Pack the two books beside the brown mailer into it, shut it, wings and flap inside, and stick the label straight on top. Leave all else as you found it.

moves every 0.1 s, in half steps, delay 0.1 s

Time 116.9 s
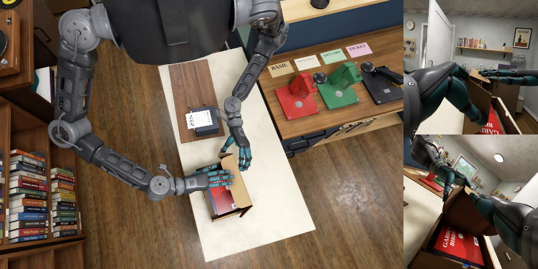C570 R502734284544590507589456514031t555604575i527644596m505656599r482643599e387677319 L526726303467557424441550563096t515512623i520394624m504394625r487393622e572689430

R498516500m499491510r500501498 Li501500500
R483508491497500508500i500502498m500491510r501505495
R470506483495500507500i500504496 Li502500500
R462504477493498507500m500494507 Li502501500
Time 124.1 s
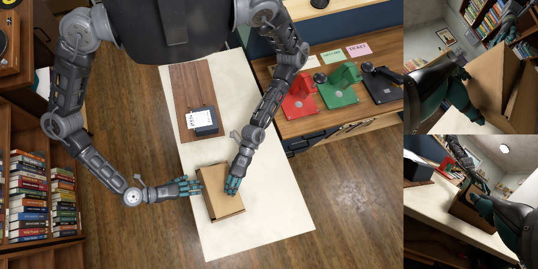C570 R472754278538592507591461513030t555604575i527643597m504654600r482645597e379679327 L528746285484585450538552577096t515512623i521401626m504394625r487393622e588689402

R523510506 L496504500
R521510506 Li501502500
R516506505 Lt502499501
R510504503m499499502
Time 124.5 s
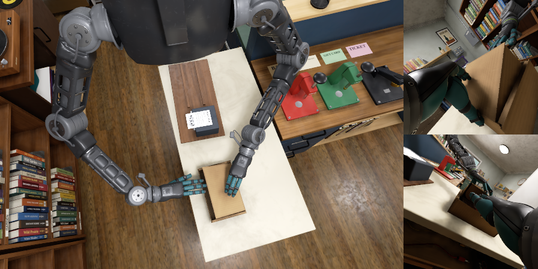C570 R475756279539592507591461513030t555604575i527643597m505654602r482645597e381681327 L528746284484585450538552577096t513513622i520402626m504394625r487393622e587689402

Lt503498501i501504501
Rm499500500
Lt503498501
R502504504498502502500m500501498 L498504496506506499500t503498501
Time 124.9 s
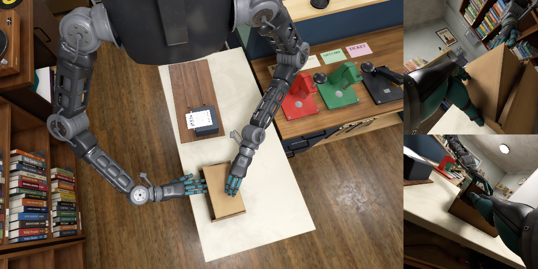C570 R476756280538592507591461513029t555604575i527643597m504652604r482645597e382681327 L528746284484585450538552577096t514513623i520402626m504394625r487393622e588689402

R501510508498506502500m500499500 L501506490510512499500i502504501
R501514508498508502500m501501498 L501506486514514499500t504498501
R497516506m501503497 L501510488516510497500t502497501i502503501
R494514501500502502500m502505495 L499510492516506497500i501502501
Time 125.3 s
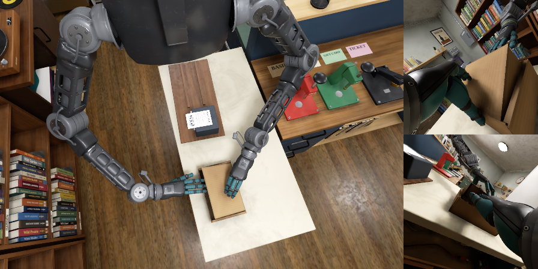C570 R476758281538592505592462510028t555604575i527643597m503649606r482645597e381682328 L529746283481587455543548576096t516513623i521404627m504394625r487393622e594683393

R492510499m502505494 L498510496516504497500
R492506497m503505494 L496512496514504497500t500499500i500500499
R490502497m503506493 L495512494514504497500t499501500i500499499
R486494495m503507493 L496512496514502497500t498502500i499498499
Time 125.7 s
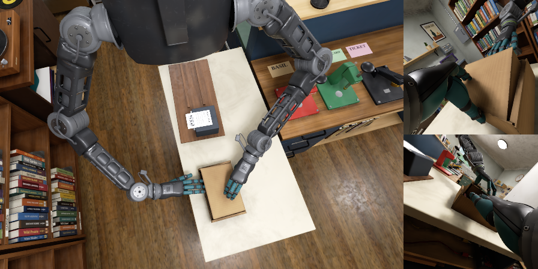C570 R474761281537593505592462508028t555604575i527643597m504650605r482645597e381683329 L529747282481592464547540578096t517510624i522403627m504394625r487393622e600675382

R479482492m502507492 L496512496514500495500i499498500
R475472490e476480496 L494512497514500495500
R473470490m501502497e474478496 L496512496512502497500i499501500
R473470494m499500499e472478501 L495508494512502499500
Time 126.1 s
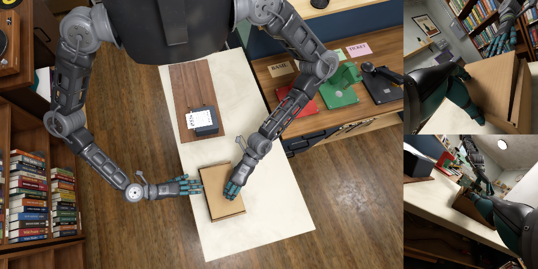C570 R469757280537593505592462509030t555604575i527643597m506655601r482645597e376679329 L529748281483594472549533581096t515512623i521400626m504394625r487393622e602672376

R478466504500498500500m499500500 L496508496514500499500
R483462510500496500500m499499500 L496508496514500497500i500501500
R485460509500496500500 L498510496514502497500i500502500
R485460509500496500500m499500500 L498510496514502499500i500502501
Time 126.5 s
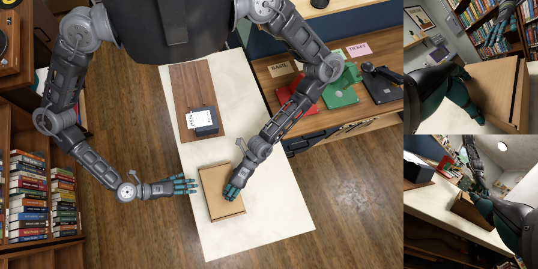C570 R466751280537593505592462510029t555604575i527643597m505652604r482645597e372676330 L528749281483596478549527583096t515512623i521401626m504394625r487393622e603669372

R485460507m499499500 L498508496514500499500i499503501
R489472507500498500500m500504495 L496508498512500499500i499503501
Rm500504495
Li499502500
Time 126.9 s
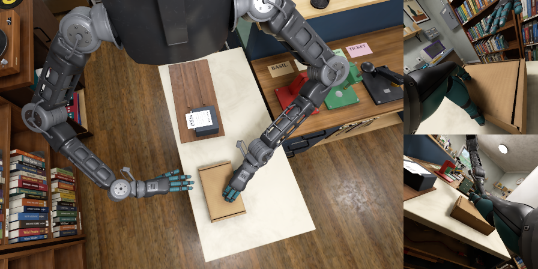C570 R463743282537593506592463512028t555604575i527643597m504649608r482645597e366672331 L528749280483598486550521584096t515512623i521403626m504393625r487393622e603664365

hold
Lm500501501
Rm500500499 Li500502501
Rt506497501i500498503
Rt521476514i499490511m501495504r500487512 Li500503501
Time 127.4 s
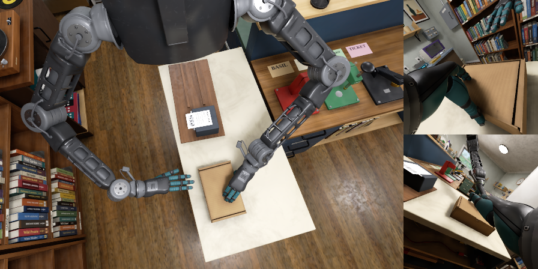C570 R463743282537593506592462512028t555604575i527643597m504650606r482645597e366672331 L528749280483598486550521584096t515512623i520403626m504393625r487393622e603664365

Rt520446533i498475522m501481512r503442523
Rt494419545i497467523m502467515r506404498 Li500502500
Rt448408537m501465512r507413462 Li500501500
Rt442432520i499484508m501479505r507452447
